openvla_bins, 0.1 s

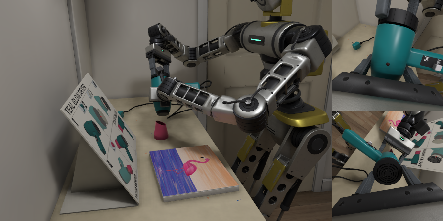R -24 -141 1162, 8 95 -31, -63 -19 -75, 73. L -18 -48 1143, -13 11 98, 99 -3 14, 77. Base. Camera 1248, -4 -95 -32

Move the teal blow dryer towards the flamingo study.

128 128 128 131 163 116 163 128 128 128 128 123 129 154 128 128 128
